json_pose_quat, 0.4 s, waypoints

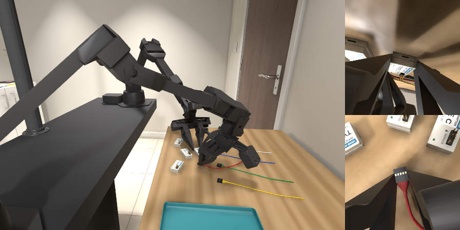R 445 -126 14, -37 25 -90, 55 84 1, 12. L 429 -32 16, 26 -68 -69, 93 36 0, 24. Camera 391 -637 337, -8 95 -32, 100 8 0
{"right": {"position": [0.445, -0.126, 0.014], "rotation": [0.217, -0.276, -0.934, -0.069], "gripper": 0.012}, "left": {"position": [0.429, -0.032, 0.016], "rotation": [0.325, 0.519, 0.757, -0.226], "gripper": 0.024}}

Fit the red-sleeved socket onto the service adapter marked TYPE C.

{"right": {"position": [0.448, -0.126, 0.054], "rotation": [0.001, -0.272, -0.956, -0.112], "gripper": 0.008}, "left": {"gripper": 0.020}}
